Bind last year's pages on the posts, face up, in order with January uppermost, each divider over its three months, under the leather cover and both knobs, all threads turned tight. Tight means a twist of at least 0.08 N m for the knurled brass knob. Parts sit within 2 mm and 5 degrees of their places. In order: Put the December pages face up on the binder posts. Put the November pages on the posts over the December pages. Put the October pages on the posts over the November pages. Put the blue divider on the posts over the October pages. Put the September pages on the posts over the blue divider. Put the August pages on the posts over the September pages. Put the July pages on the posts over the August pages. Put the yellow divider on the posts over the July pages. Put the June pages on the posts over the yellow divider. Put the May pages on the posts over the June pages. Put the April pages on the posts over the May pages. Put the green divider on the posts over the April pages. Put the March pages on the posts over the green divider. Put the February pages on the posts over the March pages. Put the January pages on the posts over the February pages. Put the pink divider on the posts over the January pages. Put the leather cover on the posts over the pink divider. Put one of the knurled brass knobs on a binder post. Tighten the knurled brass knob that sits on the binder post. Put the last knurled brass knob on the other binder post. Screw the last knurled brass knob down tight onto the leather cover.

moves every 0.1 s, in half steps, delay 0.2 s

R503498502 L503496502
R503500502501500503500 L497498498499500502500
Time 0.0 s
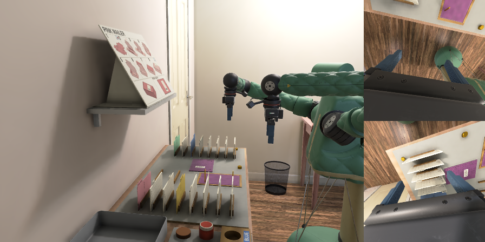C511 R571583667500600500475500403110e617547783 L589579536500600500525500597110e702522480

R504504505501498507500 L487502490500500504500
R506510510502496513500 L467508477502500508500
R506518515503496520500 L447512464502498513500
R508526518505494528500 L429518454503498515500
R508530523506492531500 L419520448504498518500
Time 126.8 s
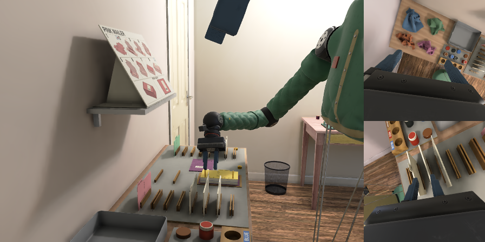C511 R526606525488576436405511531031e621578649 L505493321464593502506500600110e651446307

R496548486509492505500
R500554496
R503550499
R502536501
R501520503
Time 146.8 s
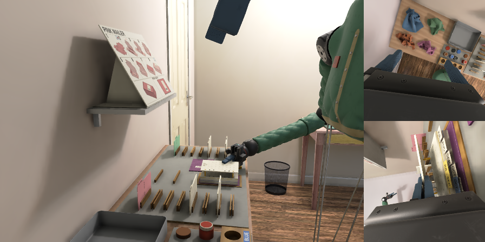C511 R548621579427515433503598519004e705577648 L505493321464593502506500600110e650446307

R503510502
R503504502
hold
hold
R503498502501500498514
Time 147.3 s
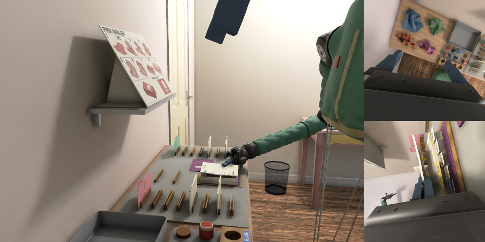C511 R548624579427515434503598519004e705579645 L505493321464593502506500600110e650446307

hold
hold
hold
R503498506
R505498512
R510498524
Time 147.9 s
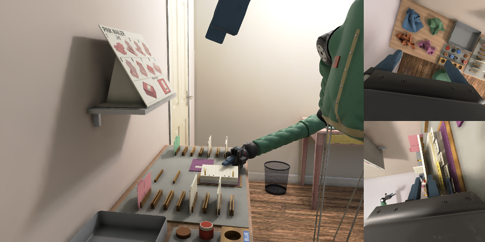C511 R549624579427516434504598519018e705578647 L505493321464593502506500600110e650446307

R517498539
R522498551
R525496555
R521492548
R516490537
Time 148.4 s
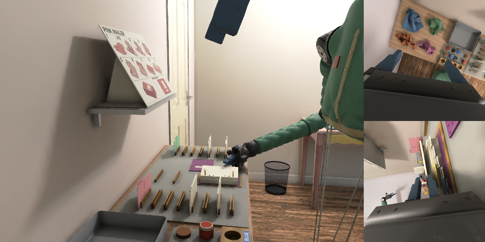C511 R552624586427516434504598519018e709576647 L505493321464593502506500600110e650446307

R509492521
hold
R501496503
hold
hold
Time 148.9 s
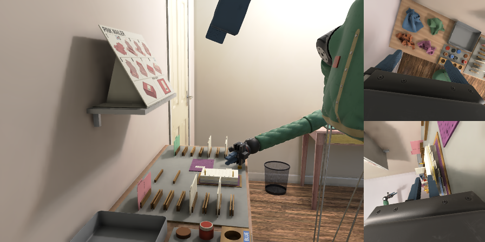C511 R555623594427516434504598519018e712573648 L505493321464593502506500600110e650446307

R503488504501496503500
R505478507506492506512
R506468517513486510500
R508462527518482512500
R509464542522478514500
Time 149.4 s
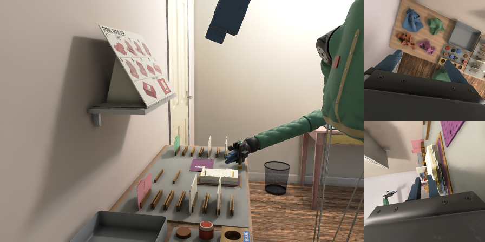C511 R555621595428515432501598521024e712571650 L505493321464593502506500600110e650446307

R511470550524476515500
R512476552524474515500
R511474554523474517500
R509474553524474518500
R509476553525474516500
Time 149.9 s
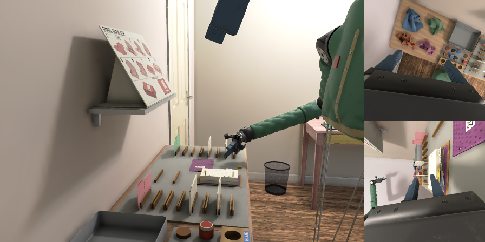C511 R557613604440522423484591538030e709561660 L505493321464593502506500600110e650446307

R512478552524474515500
R511478554524474515500
R511484554523476517500
R511490554524476518500
R511496554525474516500
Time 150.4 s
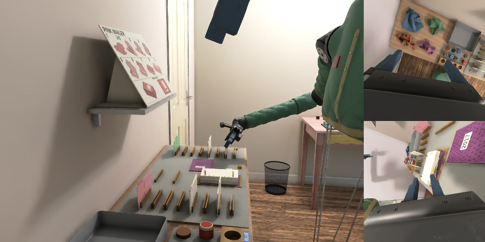C511 R560607618455532417462577550030e704551668 L505493321464593502506500600110e650446307

R510498556525474516500
R511498554524474515500
R510500556524474515500
R511500554524476515500
R510500556525476516500
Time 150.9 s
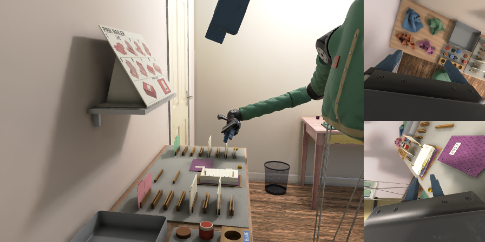C511 R562606632469545417439558554030e700543674 L505493321464593502506500600110e650446307

R510500556525474516500
R510498556525474516500
R510498556525476516500
R509498558525474516500
R509498558525474516500
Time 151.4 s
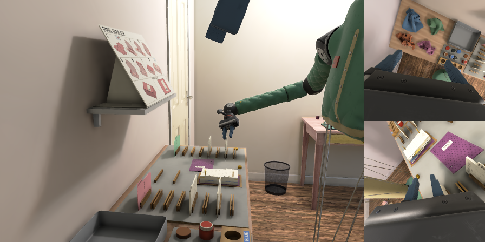C511 R565607647480560422421536549030e696537678 L505493321464593502506500600110e651446307

R509500558524474515500
R509500558524476515500
R507498557525476516500
R509504553524476515500
R506512547520478513500
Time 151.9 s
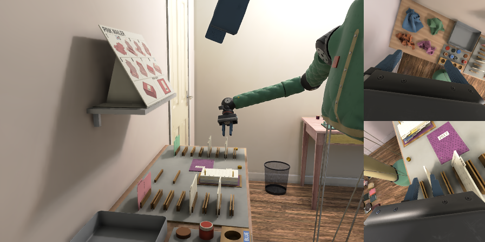C511 R567607662487573433407515535030e694531681 L505493321464593502506500600110e651446307

R505532532513486510500
R504548518508492507500
R504556509
R503550504
R502534501
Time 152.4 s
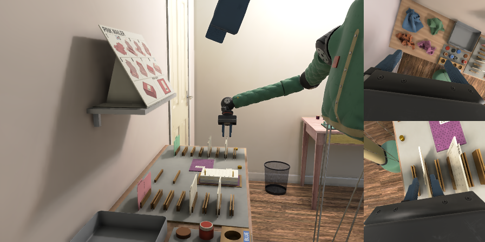C511 R568613672488581443402501521030e692530682 L505493321464593502506500600110e650446307

R503518499502500501500
R503506499
hold
hold
hold
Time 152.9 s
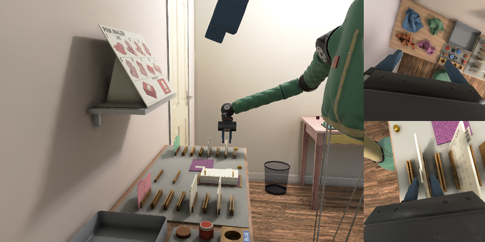C511 R568622673488582444402500520030e691533681 L505493322464593502506500600110e651446307

R503498499
hold
hold
R502498497
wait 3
R502496501500500500470
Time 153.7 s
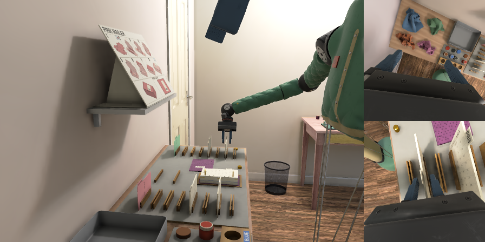C511 R568622672488582444402500520030e691533681 L505493321464593502506500600110e651446307

hold
hold
R503498499
hold
hold
hold
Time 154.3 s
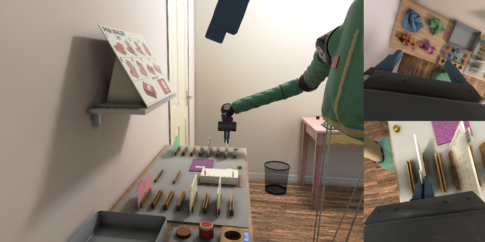C511 R568622672488582444402500520004e691533681 L505493321464593502506500600110e651446307

hold
R503490499
R503478499
R502462497498502499500
R501450489495504497500
R498450474490510492500
R496460457485514490500
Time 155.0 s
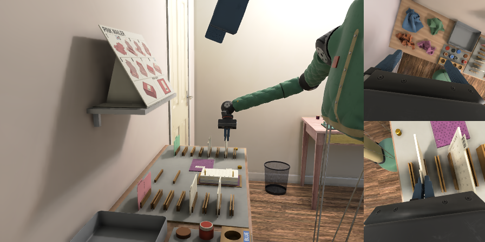C511 R568617672488582444402500521004e692531681 L505493322464593502506500600110e651446307

R494472444480520487500e495500502
R493478434475524484500
R492482432473526483500
R490482431475528484500
R491480433475526484500
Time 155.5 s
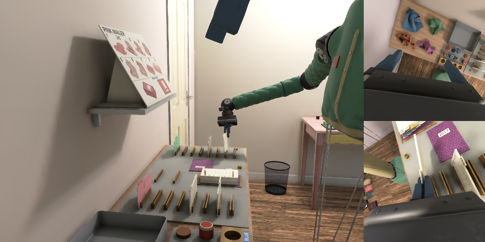C511 R566609659487573433408516536004e692530681 L505493321464593502506500600110e650446307

R492482432475526484500
R491484433475526484500
R489486432475526484500
R490492435474526485500
R490498435475526484500
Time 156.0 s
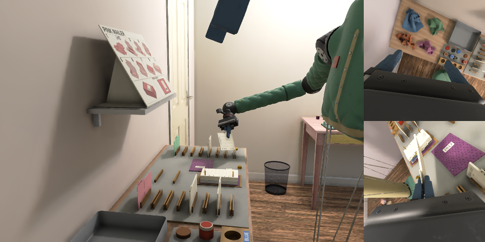C511 R563605641479559422423539550004e695536679 L505493321464593502506500600110e651446307

R491502433473526483500
R490502435475526484500
R489506437475526484500
R488506434475528484500
R489506437475528484500
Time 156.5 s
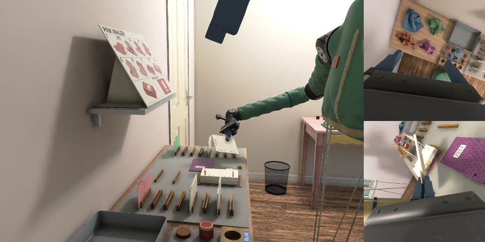C511 R559606624468544416442561554004e697544674 L505493321464593502506500600110e650446307

R491504438475526484500
R491506438475526484500
R488504439475526484500
R488506439475526484500
R487506440475526484500
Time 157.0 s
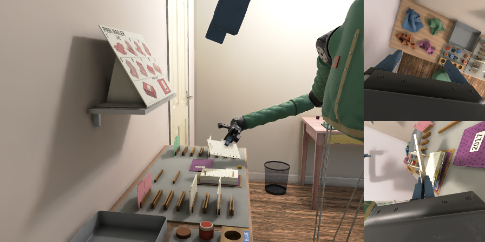C511 R555608607453531417466580549004e701554667 L505493321464593502506500600110e650446307

R490508440475526484500
R490506440475526484500
R489506441475526484500
R489508441475526484500
R491514450478524486500
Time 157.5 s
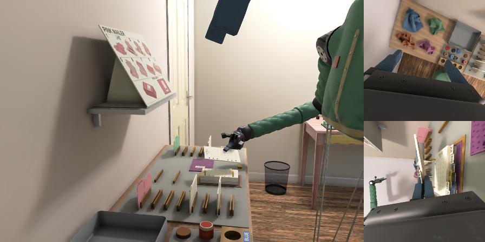C511 R551610591438520424489593534004e704564660 L505493321464593502506500600110e650446307

R495518456480520487500
R497522473486512492500
R499524486493506496500
R500518496
R502508501
